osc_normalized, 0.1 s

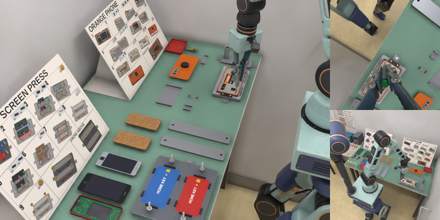R 323 -220 97, 1 0 -100, 66 75 0, 11. Base. Camera 177 984 933, 25 -72 -64, -94 -34 2

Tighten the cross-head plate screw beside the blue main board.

[-0.003, 0.000, -0.003, 0.005, 0.003, -0.319, 1.00, 0.000, 0.000, 0.000]
